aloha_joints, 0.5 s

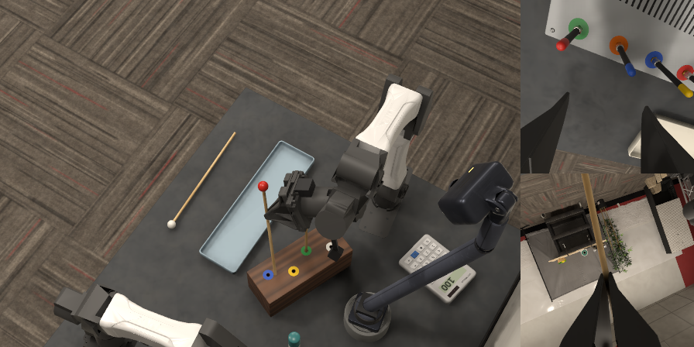R joints 85 -5 79 72 155 65, 223 -11 331, 92 16 -35, -10 98 18, 5. L joints 2 22 79 78 93 2, 393 297 115, 2 5 -100, -1 100 5, 75. Camera -100 644 1826, 22 -43 -88, -92 -40 -4
[0.029, 0.390, 1.380, 1.353, 1.620, 0.041, 1.00, 1.485, -0.084, 1.377, 1.262, 2.702, 1.130, 0.06]

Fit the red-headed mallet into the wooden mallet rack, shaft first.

[0.029, 0.390, 1.380, 1.353, 1.620, 0.041, 1.00, 1.754, -0.091, 1.461, 1.259, 2.848, 1.078, 0.00]
